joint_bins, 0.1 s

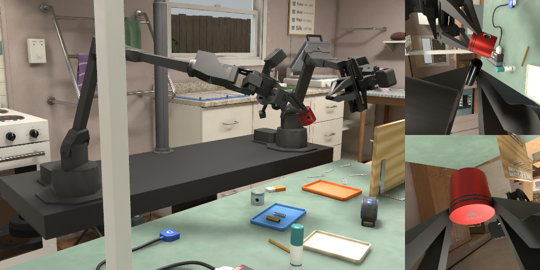R joints 38 17 84 55 24 -64, 503 -42 284, 46 78 -41, -87 49 -4, 37. L joints 24 28 69 77 65 -13, 514 76 311, 2 -97 -25, 21 25 -95, 9. Camera 1182 -918 429, -76 62 -19, 63 78 0

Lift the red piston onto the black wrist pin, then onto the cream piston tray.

127 129 126 128 129 128 103 128 128 128 128 128 128 15
